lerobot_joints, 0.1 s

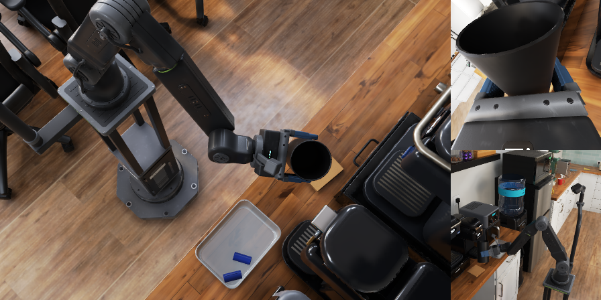R joints -12 27 122 -33 -54 -140, 523 152 136, 78 61 -15, 52 -76 -40, 79. Camera 585 -171 966, -23 25 -94, 74 67 0
{"j1.pos": -12.0, "j2.pos": 26.6, "j3.pos": 122.1, "j4.pos": -32.8, "j5.pos": -53.9, "j6.pos": -139.6, "grip.pos": 84}

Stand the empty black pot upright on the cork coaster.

{"j1.pos": -14.9, "j2.pos": 28.3, "j3.pos": 120.7, "j4.pos": -30.7, "j5.pos": -53.5, "j6.pos": -149.3, "grip.pos": 74}
